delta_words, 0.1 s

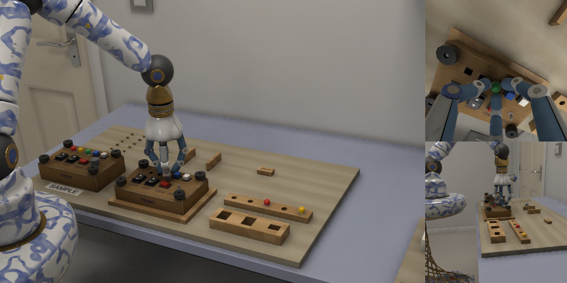R -156 683 1261, -1 100 0, 87 1 -49, 20, tips 0 -18 147, 15 9 147, -16 9 147. Base. Camera 766, -3 44 90, 100 7 0

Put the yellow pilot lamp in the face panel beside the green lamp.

R right 1 up 5 near 1 open 2t500498500i502501500m498501500 B500500500
